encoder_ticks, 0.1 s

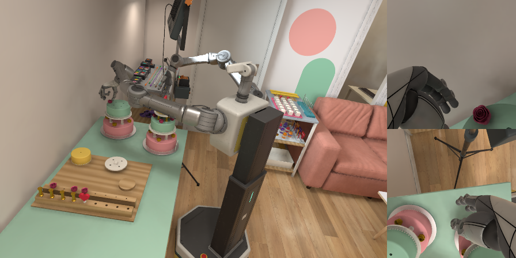R joints 110 41 -117 65 -23 56 -65, 734 23 342, 8 91 -41, -4 -41 -91, 45, tips 26 88 116, 35 145 115, 6 155 121, -23 146 116. L joints 84 46 -63 49 -130 82 -114, 846 338 268, 3 4 -100, -69 -72 -5, 37, tips 14 -24 134, 25 -77 135, 7 -77 135, -11 -43 71. Torso joints 728. Base. Camera -583 1141 1027, 55 -67 -50, -71 -69 15
3297,2510,712,2791,1785,2687,1303,45,26,88,116,35,145,115,6,155,121,-23,146,116,2999,2576,1335,2610,566,2979,749,37,14,-24,134,25,-77,135,7,-77,135,-11,-43,71,728,0,0,2048

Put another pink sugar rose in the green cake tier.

3296,2509,712,2789,1785,2686,1303,45,26,89,116,35,144,115,6,155,121,-23,146,116,2955,2670,1347,2740,581,3012,791,37,15,-24,134,25,-77,135,7,-77,135,-11,-43,71,729,0,0,2048
